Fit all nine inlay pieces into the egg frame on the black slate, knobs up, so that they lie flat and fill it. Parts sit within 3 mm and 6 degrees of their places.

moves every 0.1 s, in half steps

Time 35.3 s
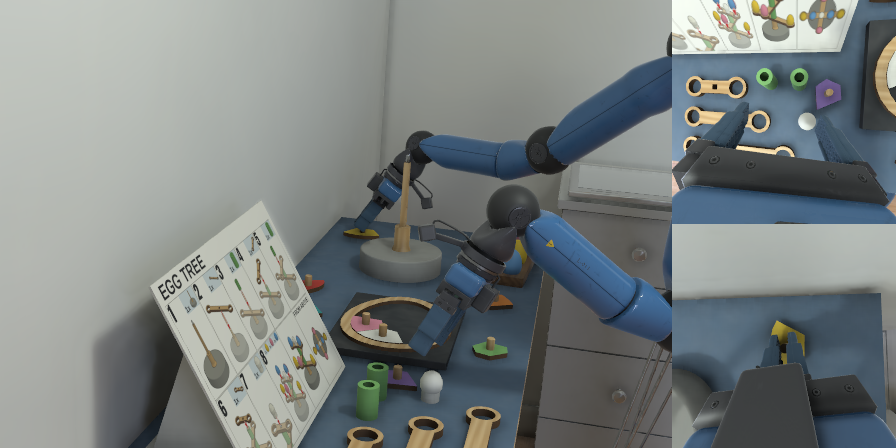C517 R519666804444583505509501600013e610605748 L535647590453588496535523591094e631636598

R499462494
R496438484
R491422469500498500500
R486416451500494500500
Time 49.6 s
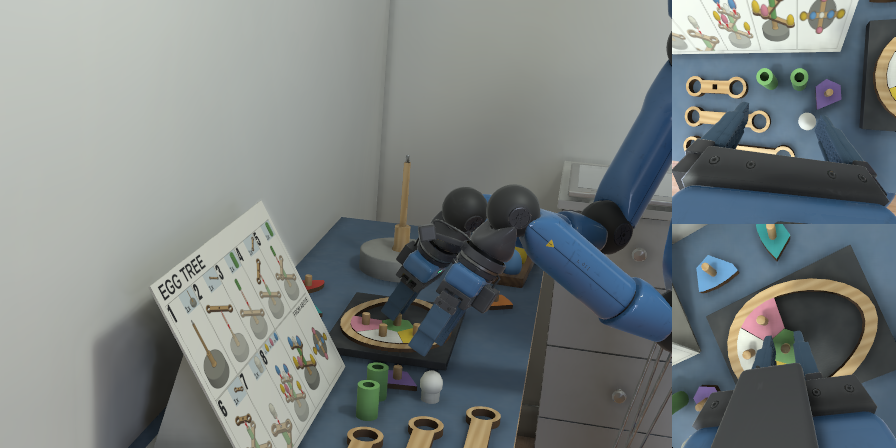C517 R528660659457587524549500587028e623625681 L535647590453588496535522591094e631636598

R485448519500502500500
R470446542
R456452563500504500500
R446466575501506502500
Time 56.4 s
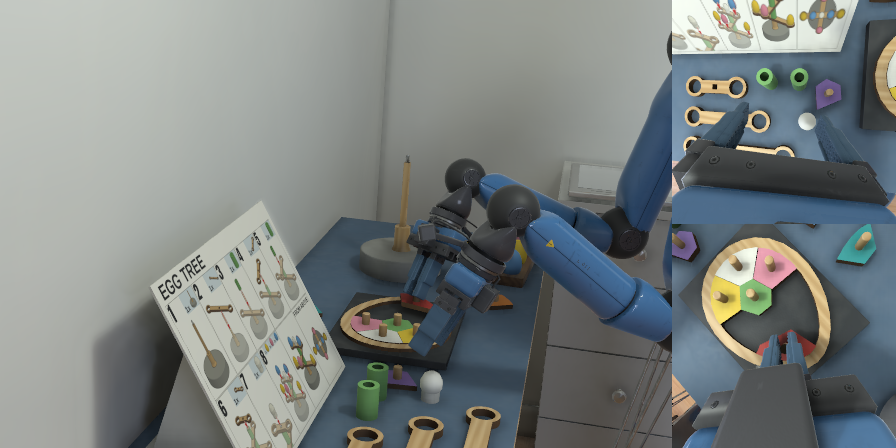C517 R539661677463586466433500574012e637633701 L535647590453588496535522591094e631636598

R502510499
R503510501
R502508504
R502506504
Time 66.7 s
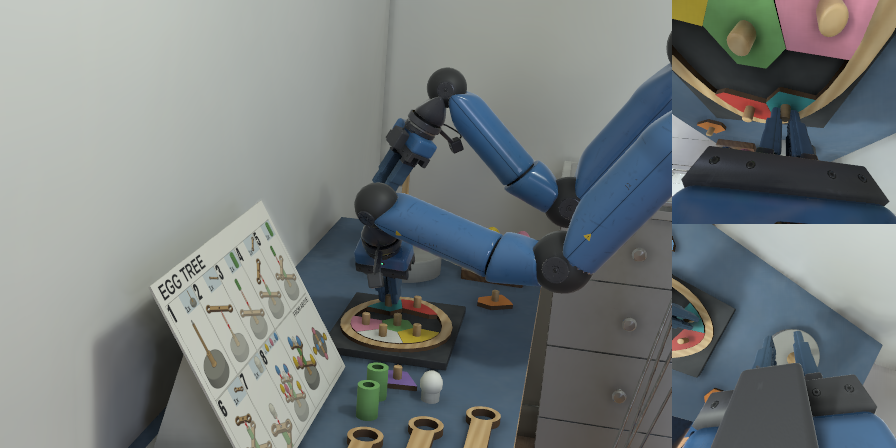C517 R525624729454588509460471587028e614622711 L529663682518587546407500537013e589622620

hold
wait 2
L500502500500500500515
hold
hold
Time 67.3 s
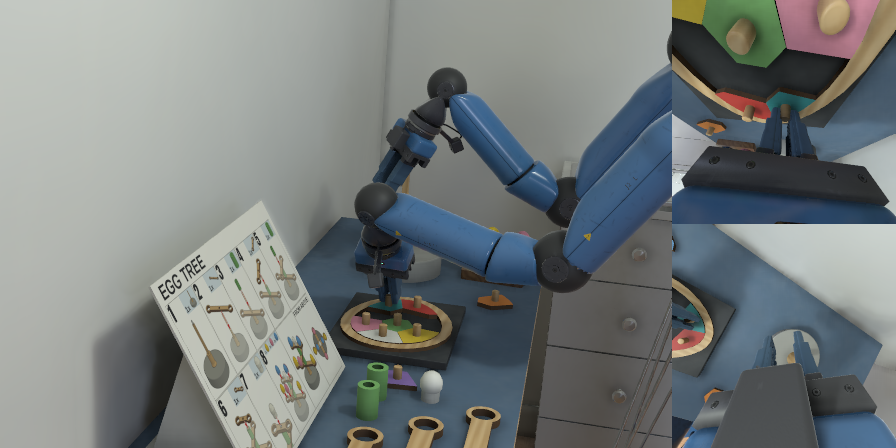C517 R525624729454588509460471587028e614622711 L529663682519587546407500537013e589622620

hold
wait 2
L500498500
hold
hold
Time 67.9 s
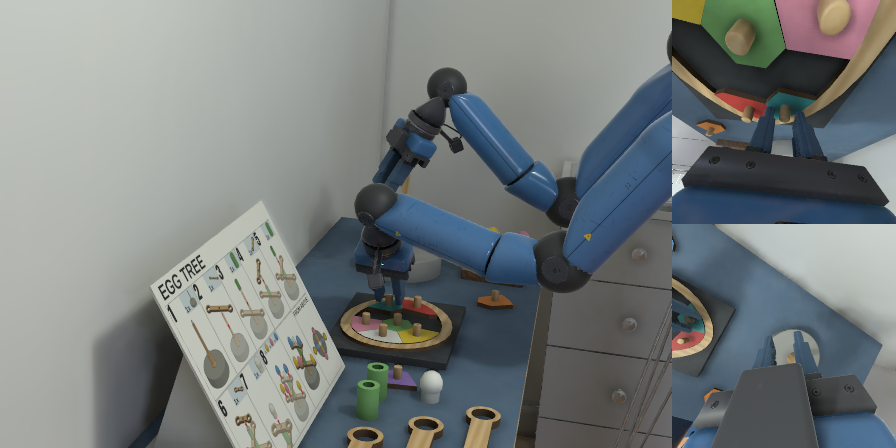C517 R525624729454588509460471587028e614622711 L529664682519587546407500537028e589622620

L500488500
L503474501
L511456503
L522446509500502500500
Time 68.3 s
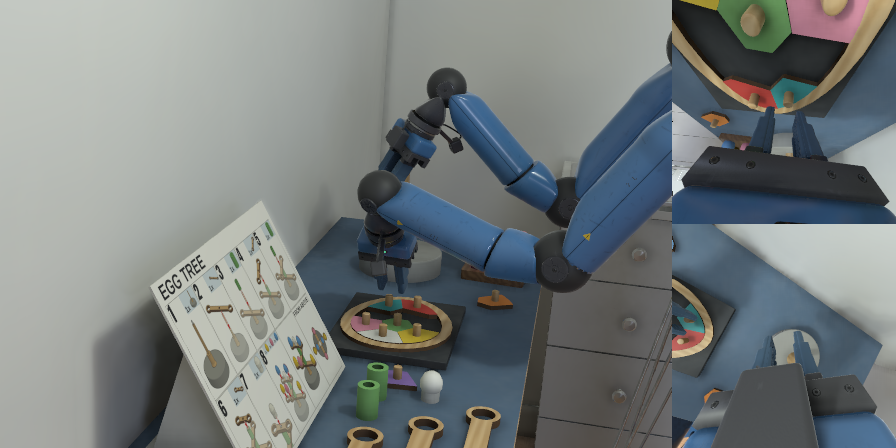C517 R525624729454588509460471587028e614622711 L531657683518587546407500537028e589622620

L549446520500506500500
L575452531502510499500
L589468537502512499500
L594482539500514500500
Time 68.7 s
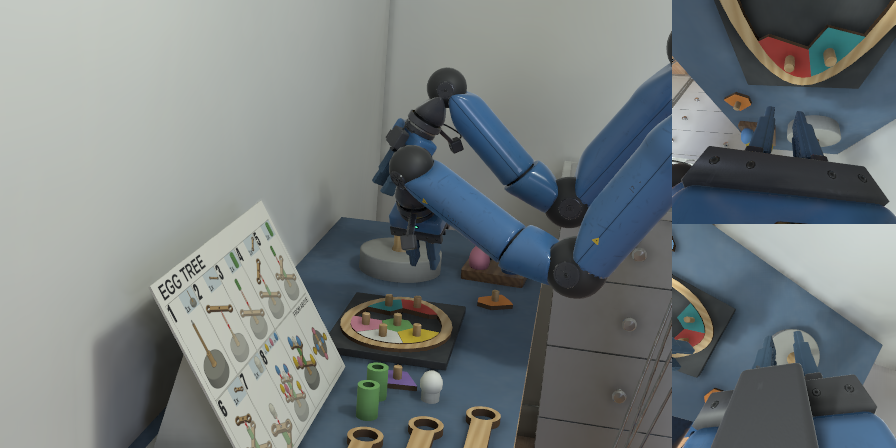C517 R525624729454588509460471587028e614622711 L547648690522587545410499544028e596625622

L597494540500514500500
L595502541500512500500
L595510541499512498500
L593516540501512497500
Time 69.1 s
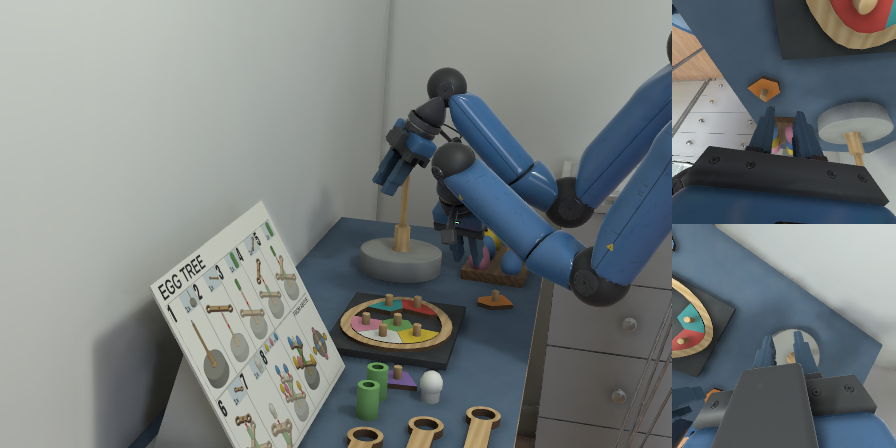C517 R525624729454588509460471587028e614622711 L569649699526587542415500553028e606629623

L585528538502512499500
L572538530500510500500
L549544520500506500500
L523544510
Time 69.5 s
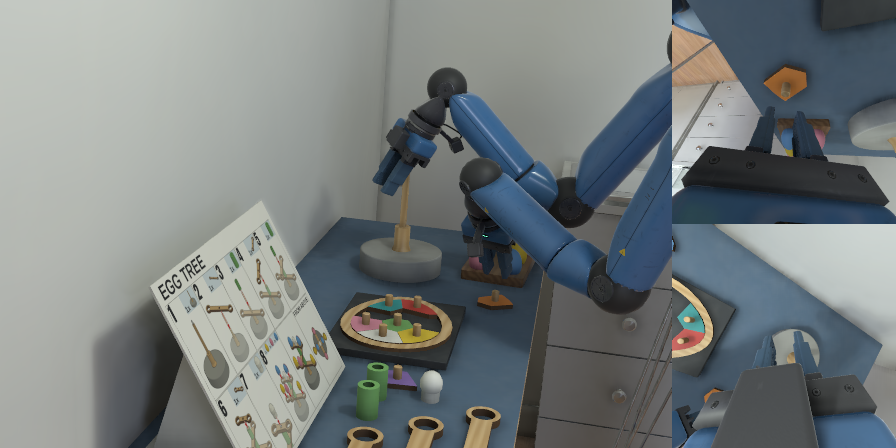C517 R526624729454588509460471587028e614622711 L582658705528587541418499558028e613631622

L509534504502502499500
L503520501
L500508500
hold
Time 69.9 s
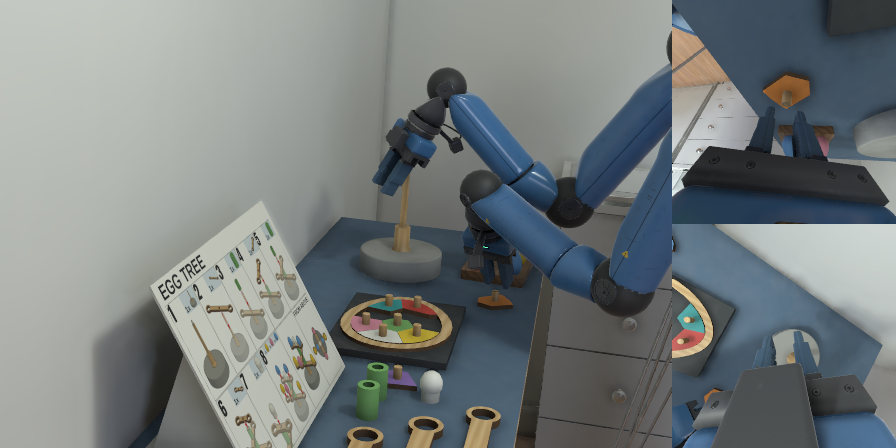C517 R525624729454588509460471587028e614622711 L583662705529586541419499558028e615632621

L500500500
hold
L500502500
L500510500
L500520500
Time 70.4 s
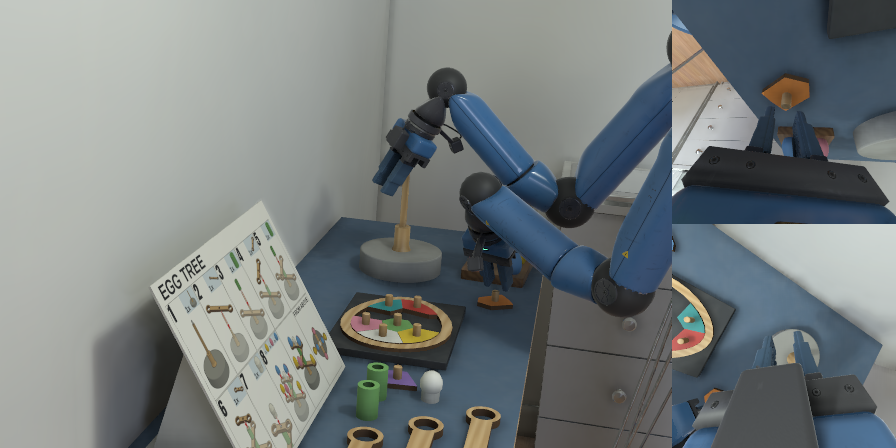C517 R525624729454588509460471587028e614622711 L583663705529586541419499558028e615632621

L500522500
L501520497
L501514497
L500508500
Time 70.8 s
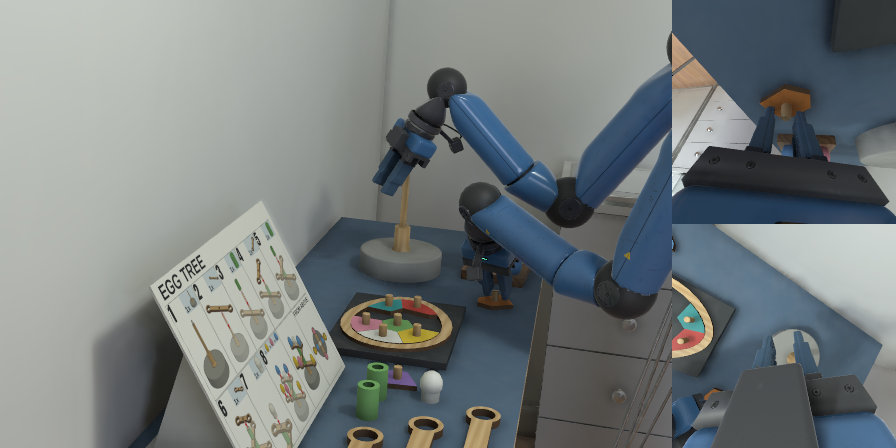C517 R525624729454588509460471587028e614622711 L583667705529586541419499558028e615632620

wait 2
L500500500
hold
L500500500499500498472
hold
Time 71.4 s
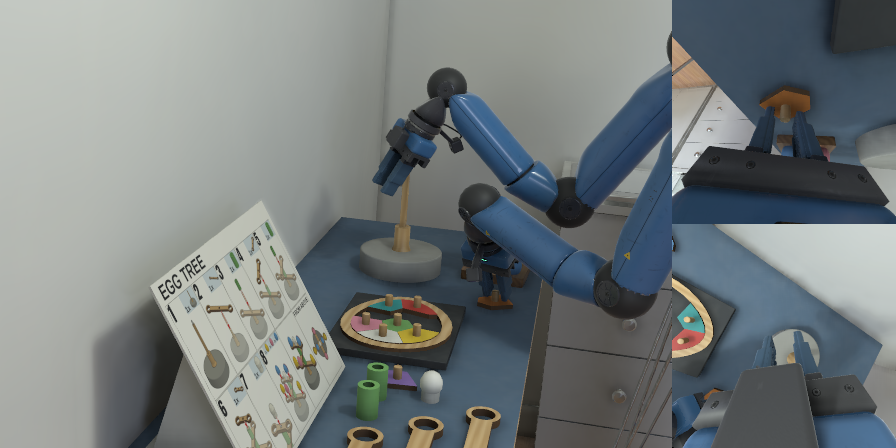C517 R525624729454588509460471587028e614622711 L583668705529586541419500558028e615632620

hold
hold
hold
hold
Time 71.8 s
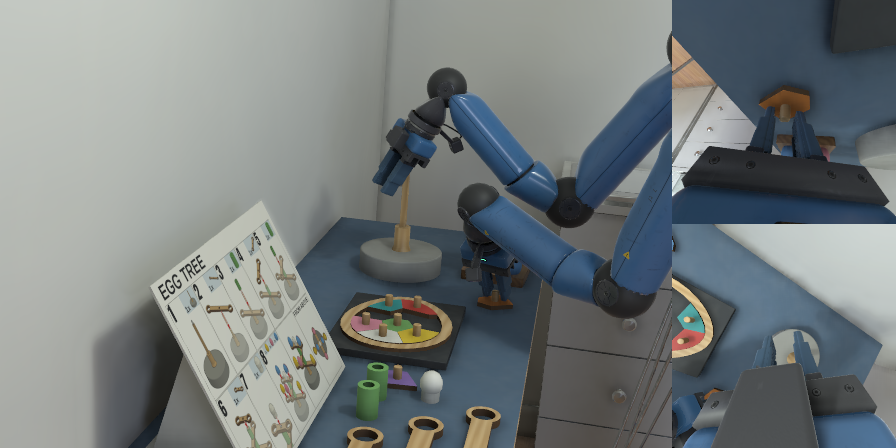C517 R525624729454588509460471587028e614622711 L583668705530586541419500558019e615632620

hold
hold
L500498500
L500488500
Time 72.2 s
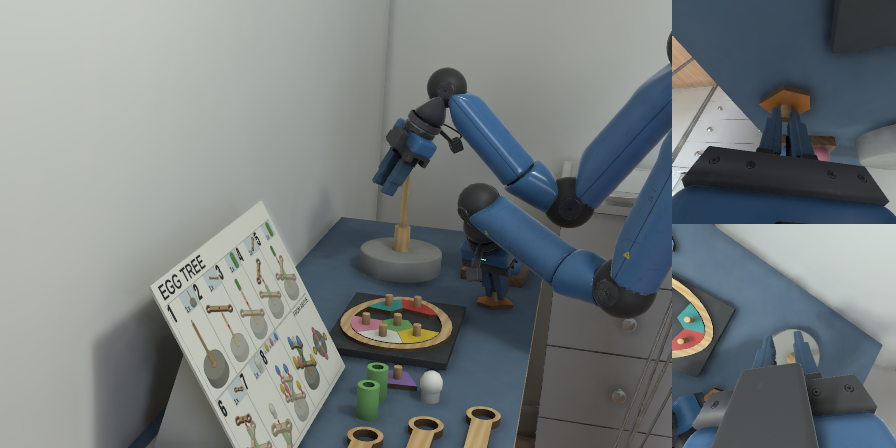C517 R525624729454588509460471587028e614622711 L583667705530586541419500558013e615632620

L500472500500498500500
L491452496500490500500
L477438490500478500500
L458438483500456500500
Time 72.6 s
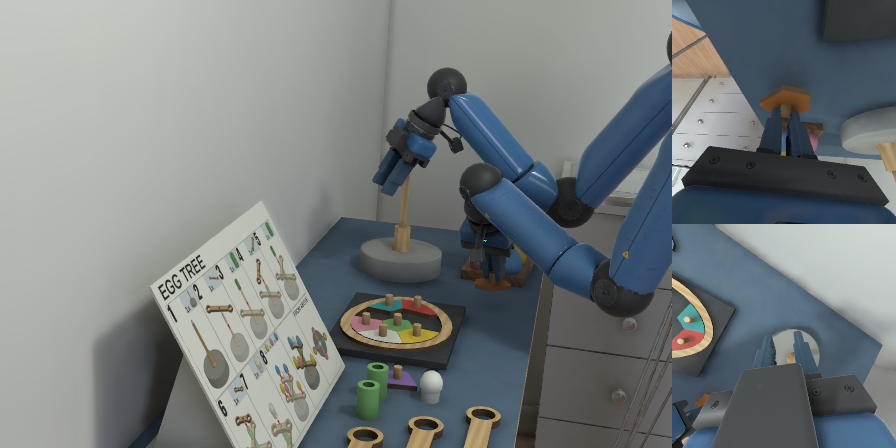C517 R525624729454588509460471587028e614622711 L579656703524586544412500547013e614632620

L443448477500436500500
L435460470500428500500
L431470466500424500500
L429478467500424500500
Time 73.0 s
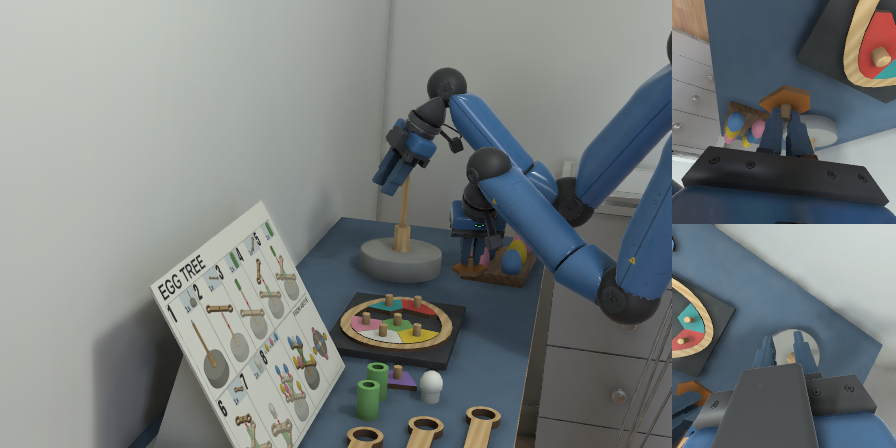C517 R525624729454588509460471587028e614622711 L564648697497586550400500493013e616633616

L427480463498424501500
L426484461498424501500
L428488461500424500500
L429490458500424500500
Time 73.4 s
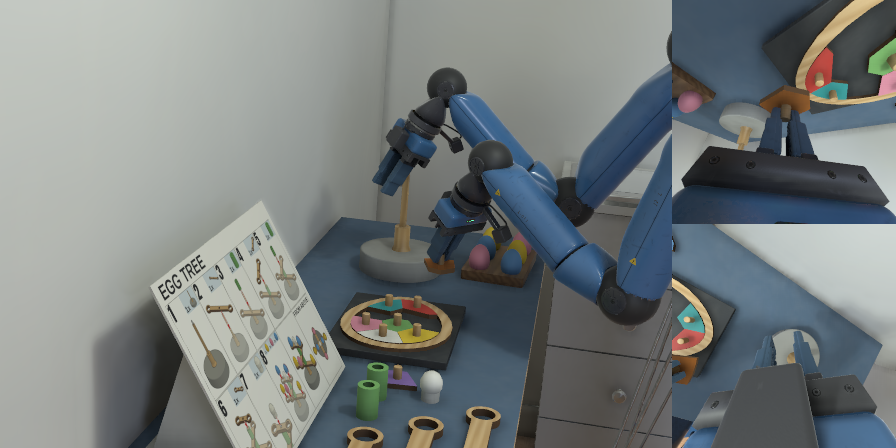C517 R525624729454588509460471587028e614622711 L550645689473587542417500445013e615633615

L428494456500424500500
L430498455498424501500
L432504454498422501500
L434508455501424502500
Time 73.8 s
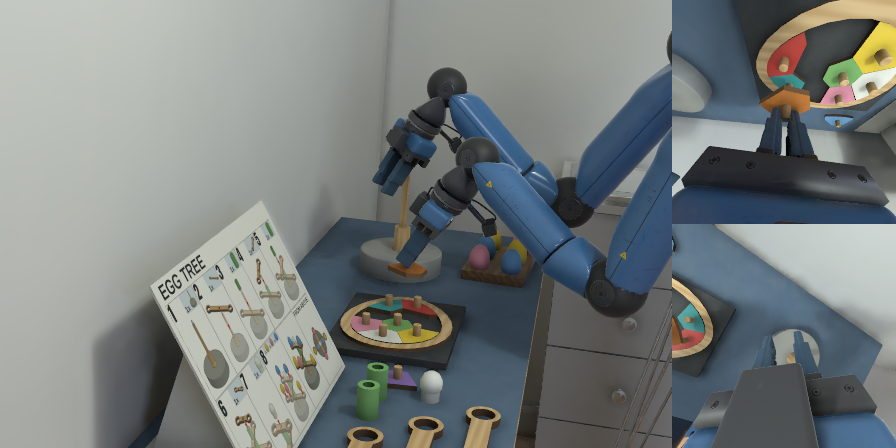C517 R525624729454588509460471587028e614622711 L534645679454587519462500408013e611631619

L439516455500426500500
L444530457500430500500
L450540465500440500500
L468548476500464500500
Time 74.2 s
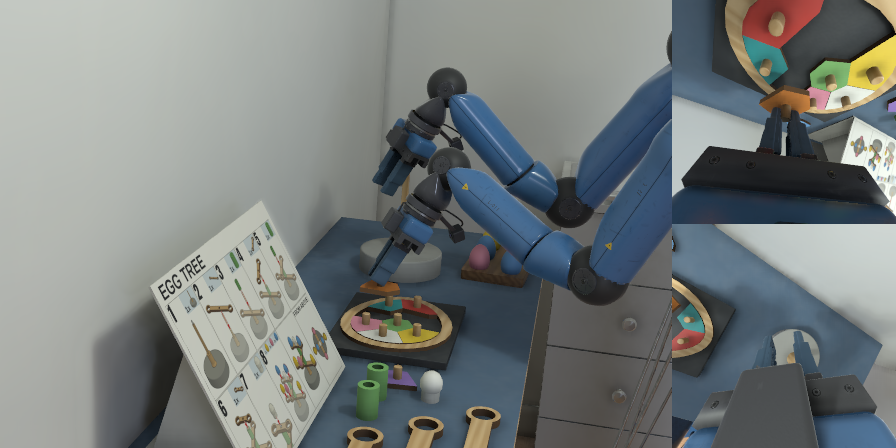C517 R525624729454588509460471587028e614622711 L521651670451587494513500401013e605628623

L485550488500484500500
L495536496
L502518499
L503510501
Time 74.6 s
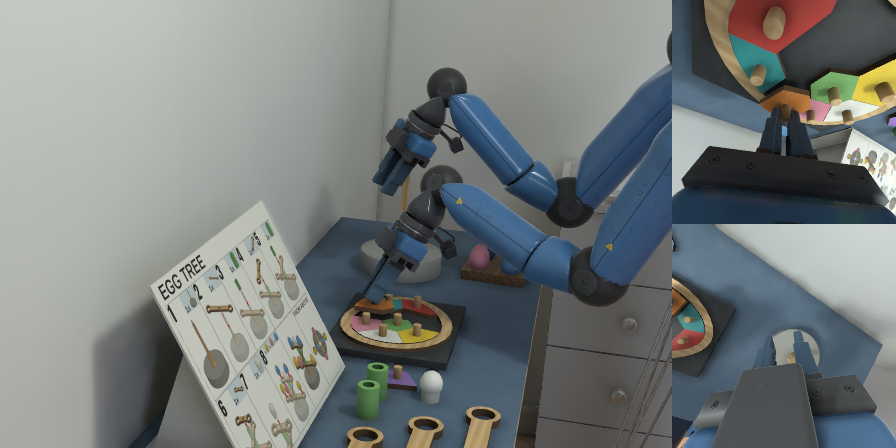C517 R525624729454588509460471587028e614622711 L519659668451587490520500402013e605628623

hold
L500502500
hold
hold
hold
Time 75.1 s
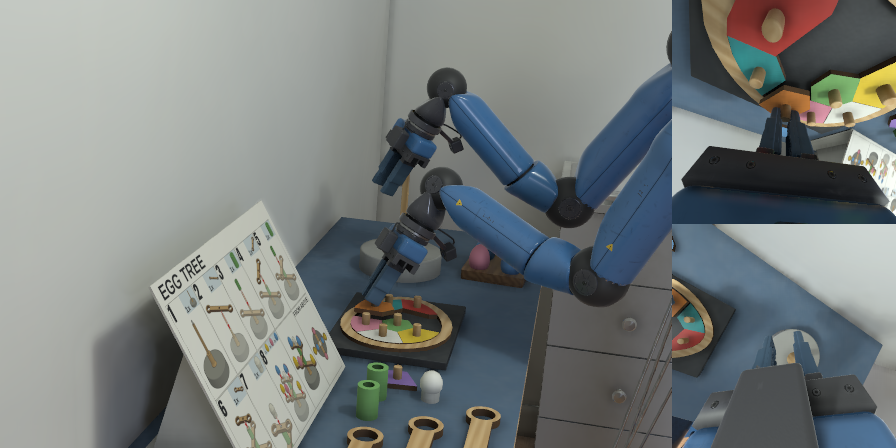C517 R525624729454588509460471587028e614622711 L519660669451587490520500402013e605629623

L502502499
L502506499
L502510499
L500510500
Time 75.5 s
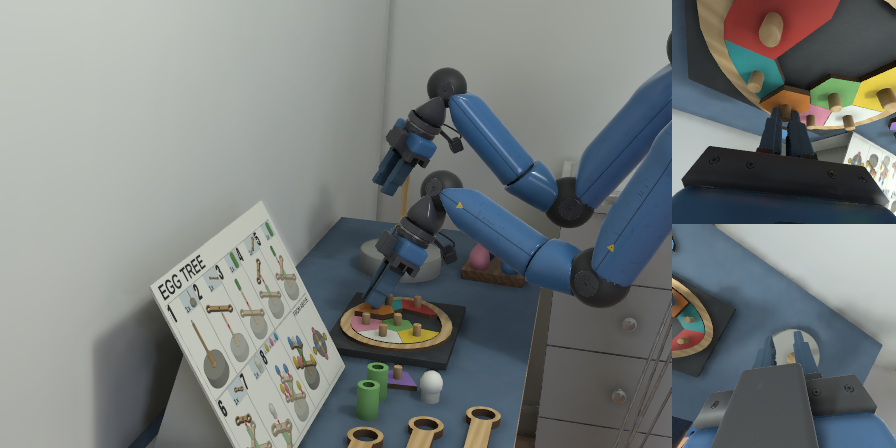C517 R525624729454588509460471587028e614622711 L519661668451587490520500402013e606629622

L500510500
L500508500
L500506500
L500506500
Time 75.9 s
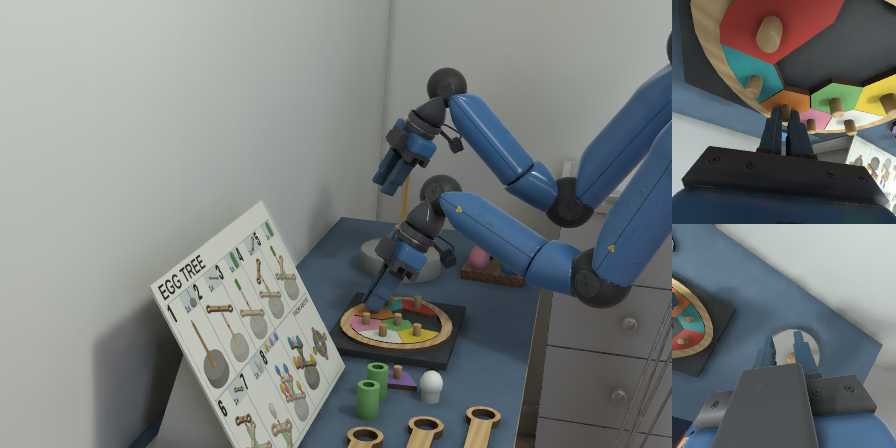C517 R525624729454588509460471587028e614622711 L519663668451587490520500402013e606629622

hold
hold
L502500499500498500515
hold
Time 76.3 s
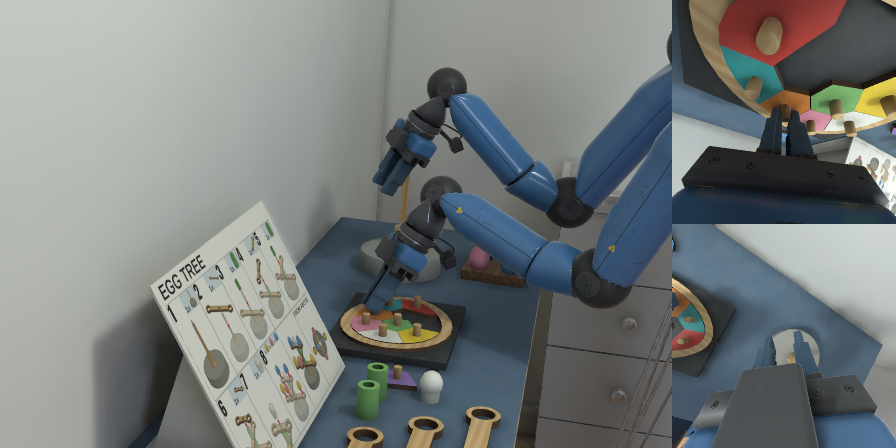C517 R525624729454588509460471587028e614622711 L519664668451587490521500402013e606629622

L500500500500500500500
hold
hold
hold
L500486500
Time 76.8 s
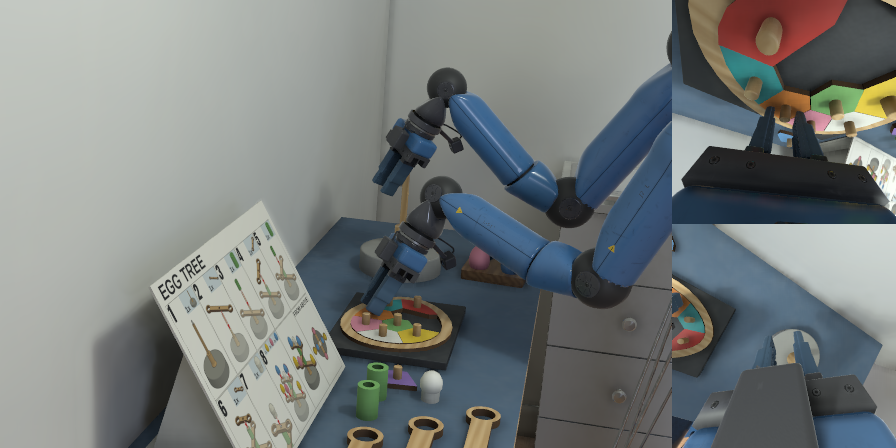C517 R525624729454588509460471587028e614622711 L519664668451587490521500402028e606629622

L501470497
L503454487500504500500
L503446471500508500500
L507448444500516500500
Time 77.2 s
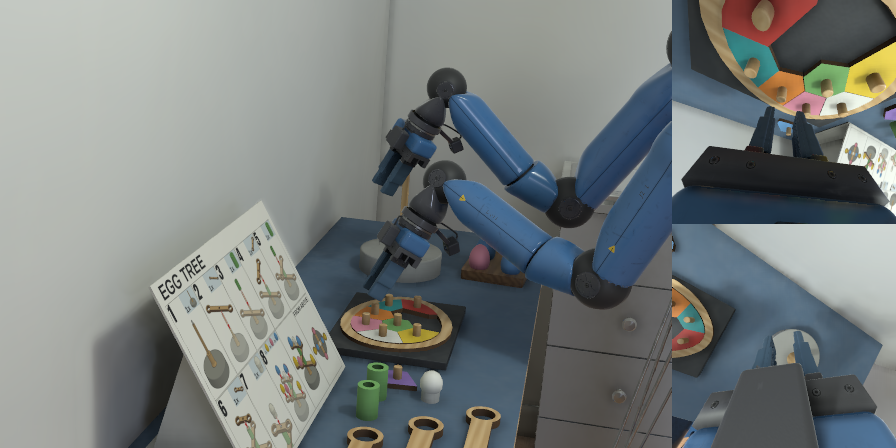C517 R525624729454588509460471587028e614622712 L519655665451587492518500402028e606629621

L510456423500526500500
L511470411498530501500
L511482404498532501500
L511492404500532500500
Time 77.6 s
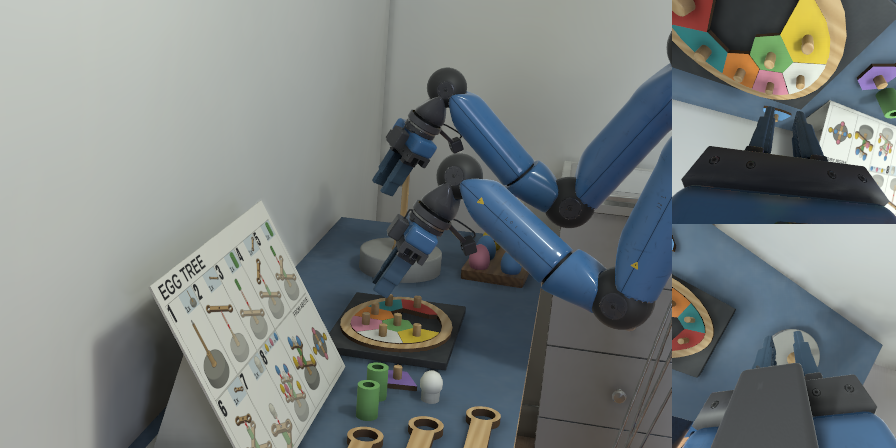C517 R525624729454588509460471587028e614622711 L521648649450586501499500400028e613633610

L511500407500532500500
L511508407498532501500
L511516409498532501500
L511528416500530500500
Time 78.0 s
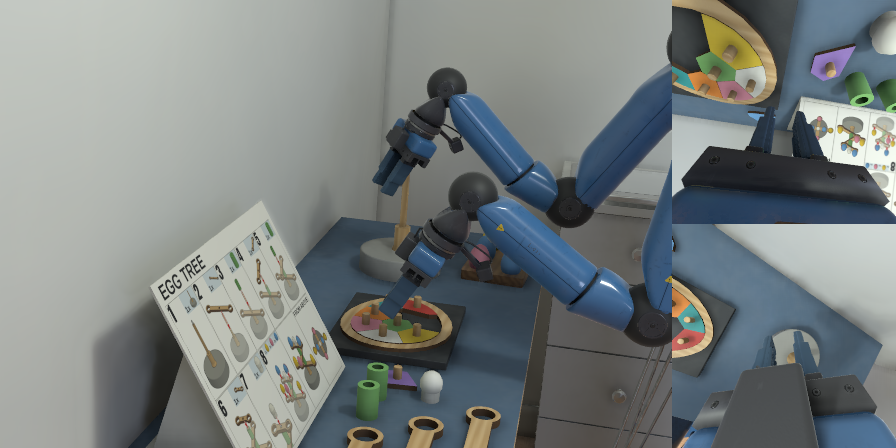C517 R525624729454588509460471587028e614622712 L524648628451586514474500404028e621636601

L509538426499526498500
L506544445497518499500
L503546467498510501500
L502536486
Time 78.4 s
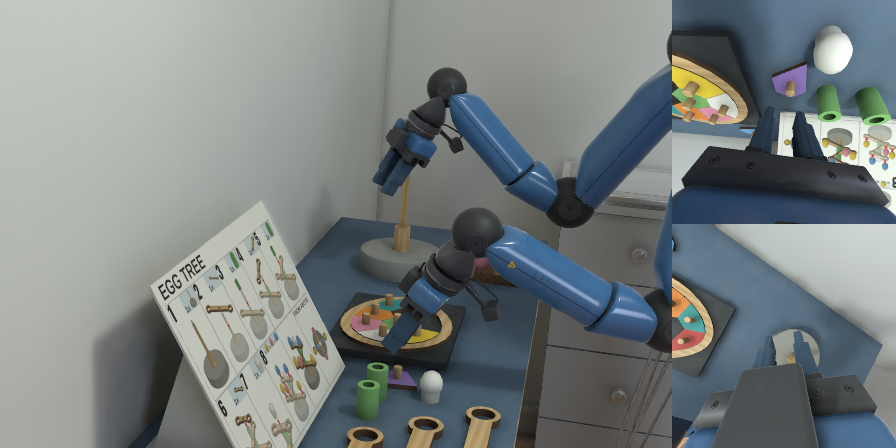C517 R525624729454588509460471587028e614622712 L525658613455586522457500410028e627636598

L503524496
hold
L500502500
hold
hold
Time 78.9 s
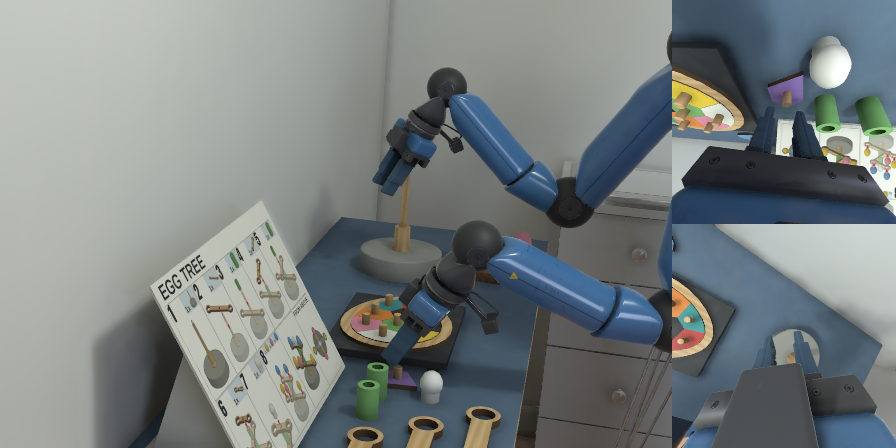C517 R525624729454588509460471587028e614622711 L526662613455586522457500410028e628636598

L500510500
L500520500
L500522500
L502520499
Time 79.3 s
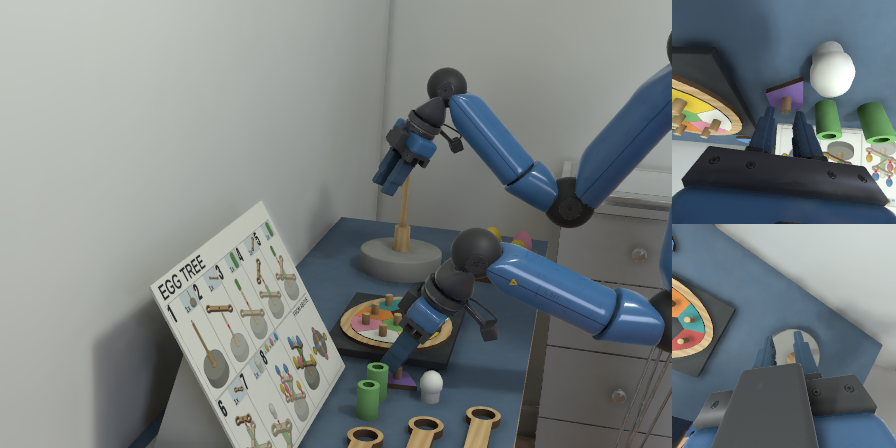C517 R525624729454588509460471587028e614622711 L525665613455586522457500410028e629636598

L500514500
L500510500
hold
hold
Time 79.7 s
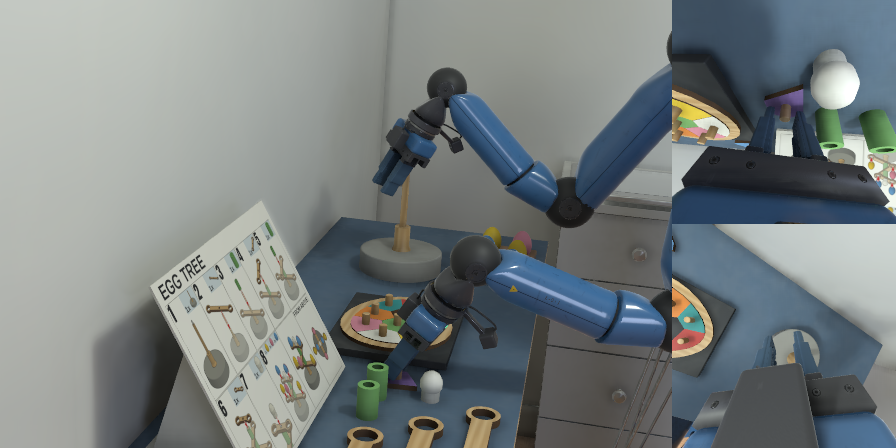C517 R525624729454588509460471587028e614622711 L525668613455586522457500410028e630636598

hold
L500498500500500500472
hold
hold
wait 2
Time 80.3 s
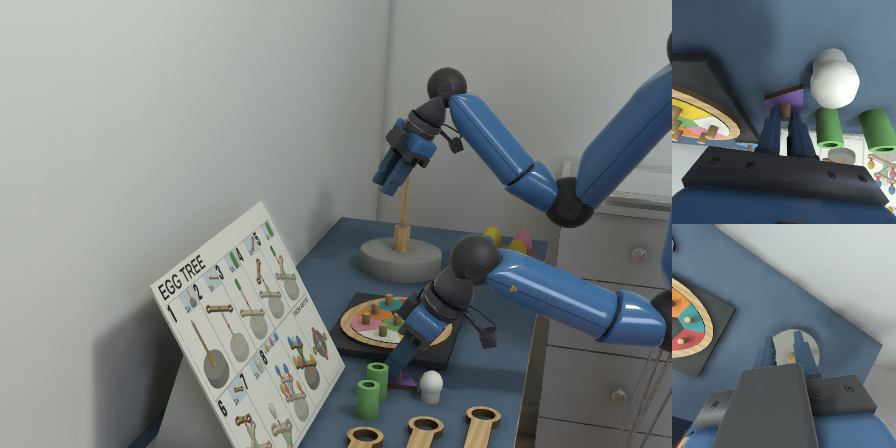C517 R525624729454588509460471587028e614622711 L525668613455586522457500410015e630636598

hold
L502494499
L502482499
L501466506
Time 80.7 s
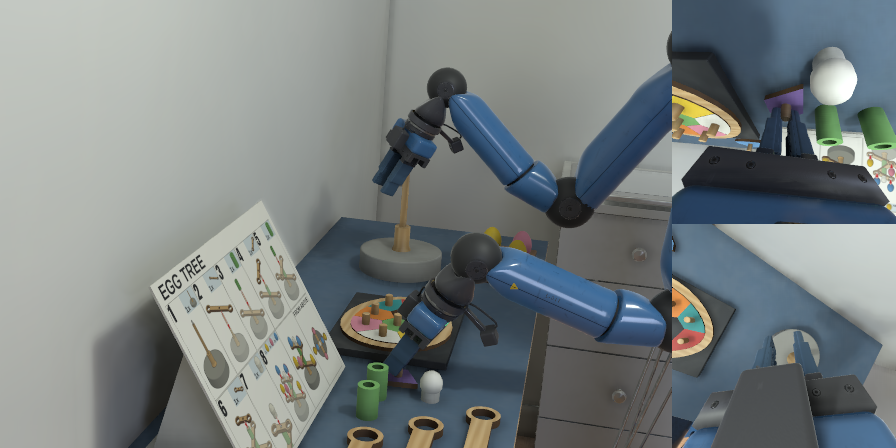C517 R525624729454588509460471587028e614622711 L526666612455586522457500410012e629636598

L502450517500496500500
L505444536499486498500
L507448557500476500500
L510456571500470500500
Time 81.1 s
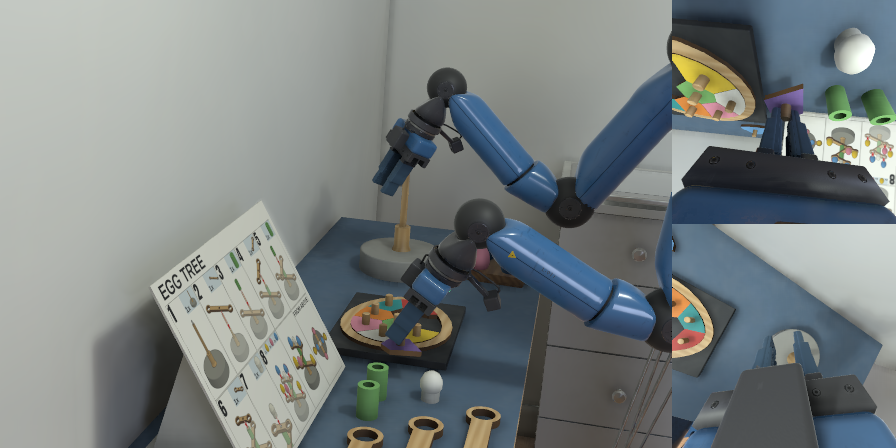C517 R525624729454588509460471587028e614622711 L526655620453587516467499406012e626636599

L513464577502466499500
L512470579502466499500
L510478580500466500500
L511484582500466500500
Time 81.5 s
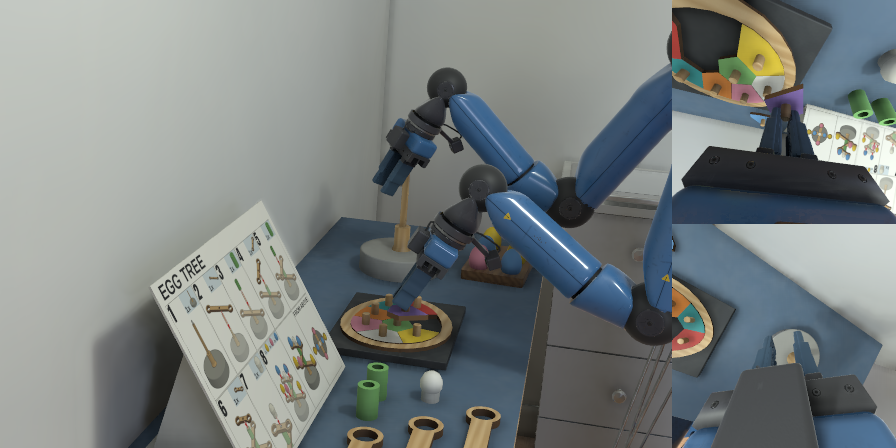C517 R525624729454588509460471587028e614622711 L529648638450587503492499400012e621635604

L513488583502466499500
L513494583502466499500
L513502583500466500500
L512514577501468502500
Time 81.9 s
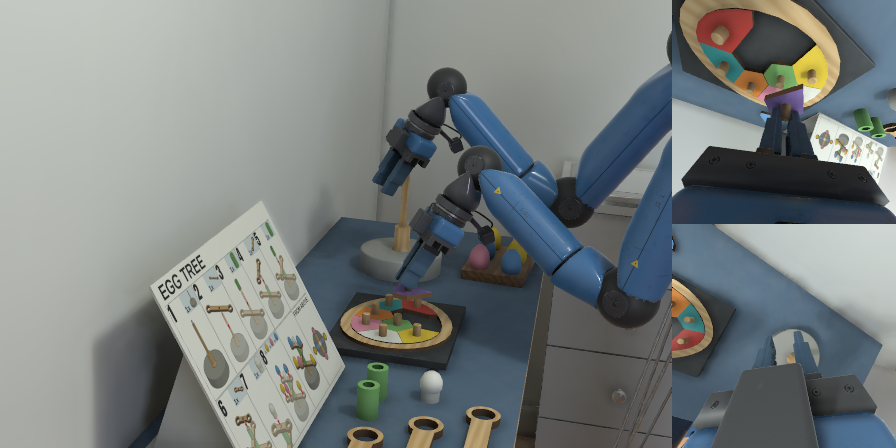C517 R525624729454588509460471587028e614622711 L532647654451587492516500401012e614633615

L512530571501470502500
L508542554502478499500
L505548531502490499500
L504542512
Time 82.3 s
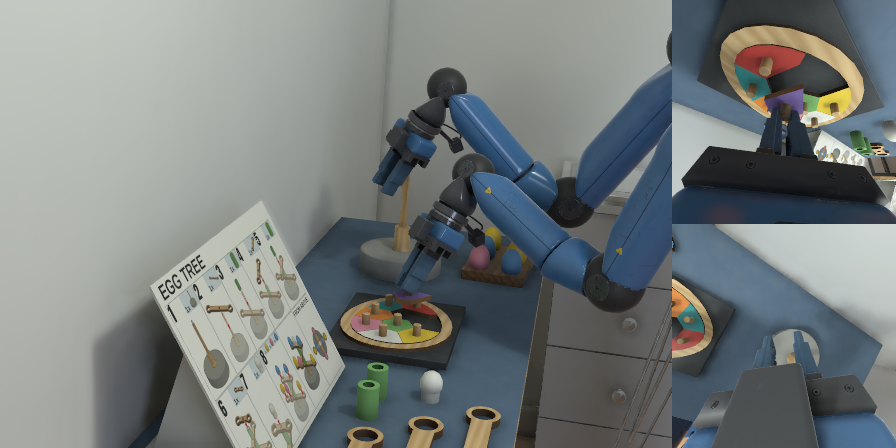C517 R525624729454588509460471587028e614622711 L534654668453586482535500406012e612631622

L502528504
L500514500500500500500
L500506500
L500504500
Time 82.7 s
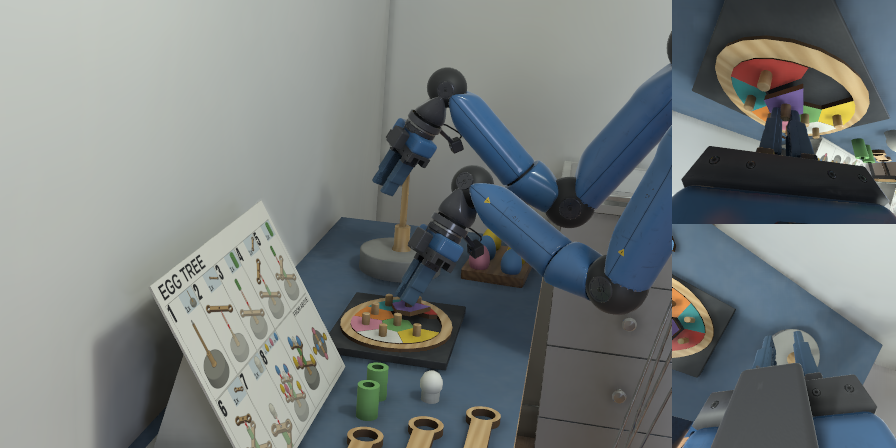C517 R525624729454588509460471587028e614622711 L534660669453586482535500406012e612631622

hold
hold
hold
hold
L500502500500498500500
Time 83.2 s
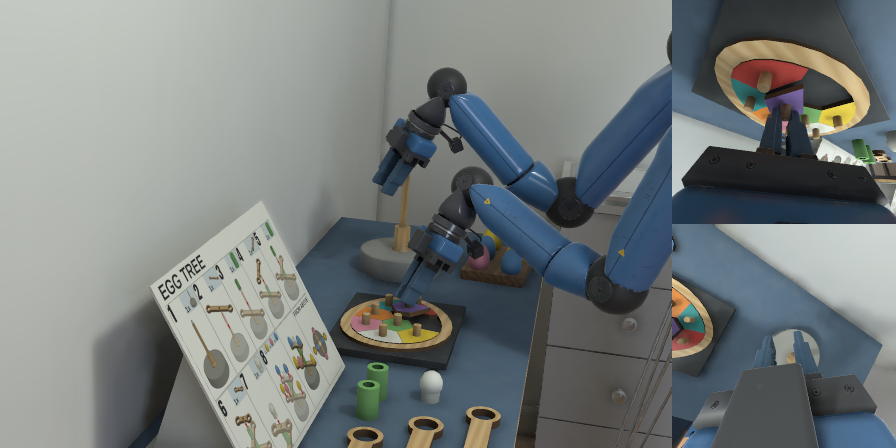C517 R525624729454588509460471587028e614622711 L534660669453586482535500406012e612631621

L499506498
L499508498
L502510499
L500510500
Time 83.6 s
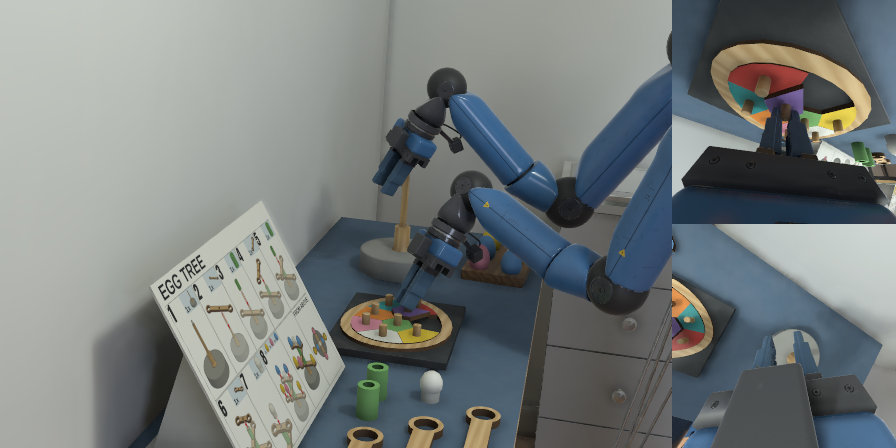C517 R525624729454588509460471587028e614622711 L534662668453586482536500407012e613631621

L500508500
L500506500
L499506503
hold
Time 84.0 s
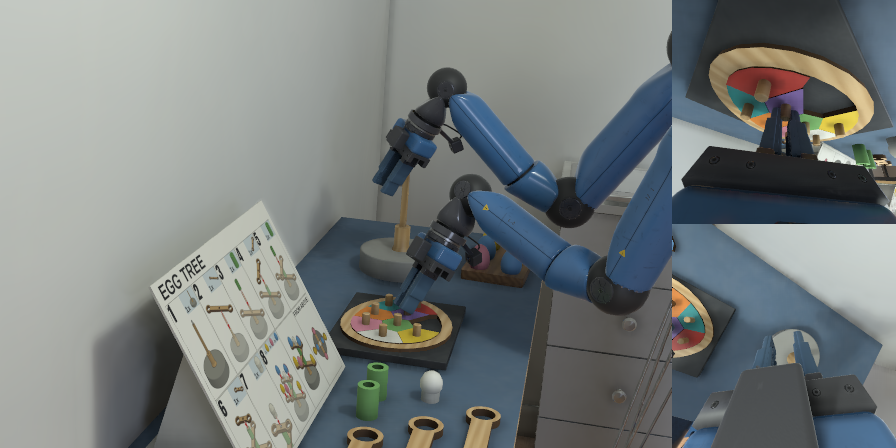C517 R525624729454588509460471587028e614622711 L534663669453586482536500407012e613631621

hold
hold
L500502500500500500516
hold
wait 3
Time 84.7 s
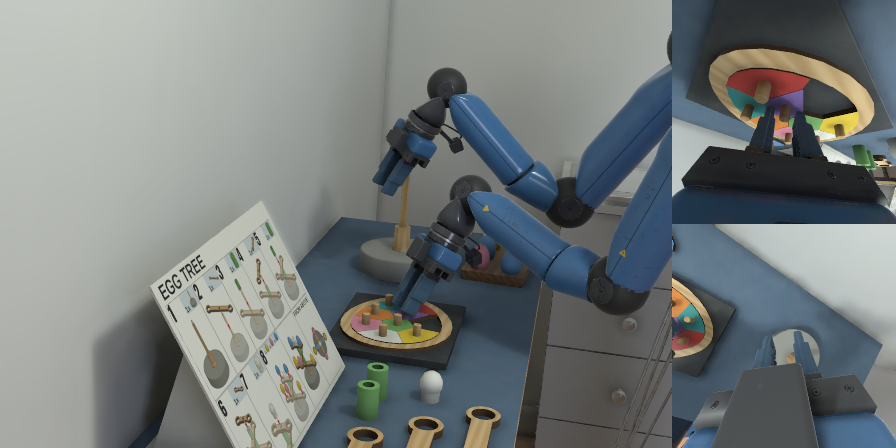C517 R525624729454588509460471587028e614622711 L534664669453586482536500407027e613631621

hold
hold
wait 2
L500486500
L499472498
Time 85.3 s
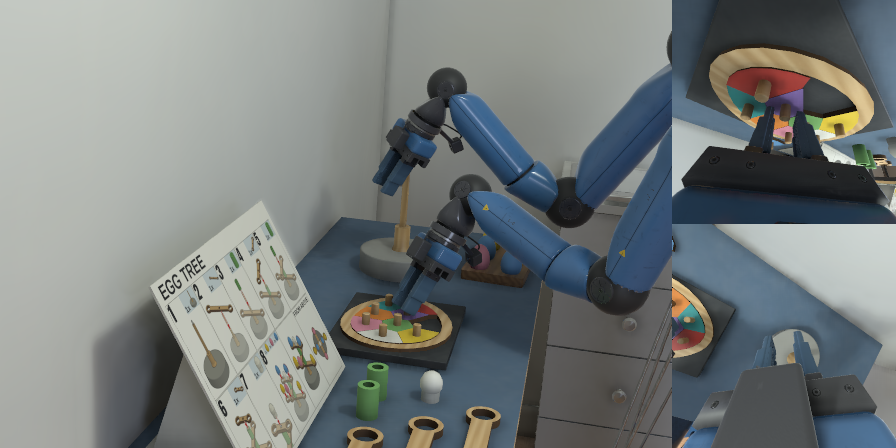C517 R525624729454588509460471587028e614622711 L534663669453586482536500407028e613631621

L489456497500502500500
L476448492500506500500
L452448484500516500500
L426454478499526498500
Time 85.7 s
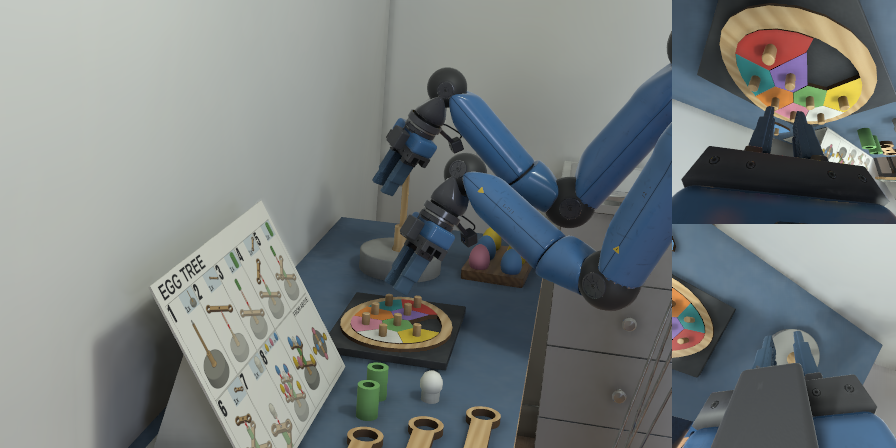C517 R526624729454588509460471587028e614622711 L528652667452586485530500405028e609630623

L414468472499530498500
L409482472500530500500
L409492472500532500500
L411500471500532500500
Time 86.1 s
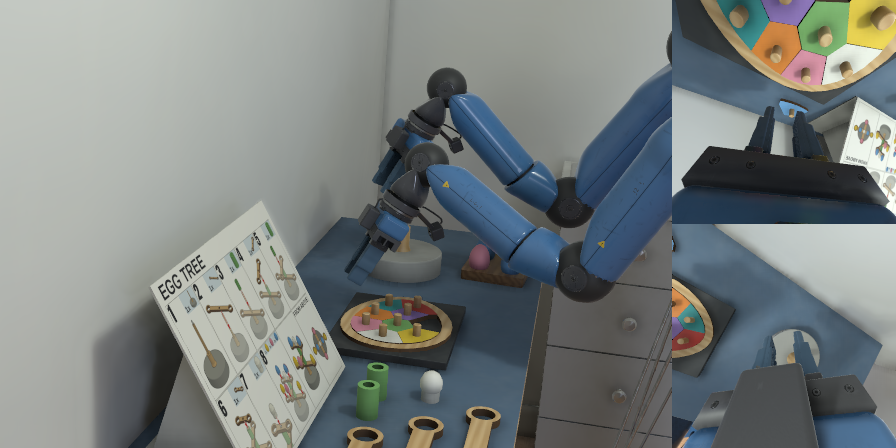C517 R525624729454588509460471587028e614622711 L508648661451587496507499400028e598626622

L413508471500532500500
L416516471501532502500
L421526473501530502500
L434536476501528502500
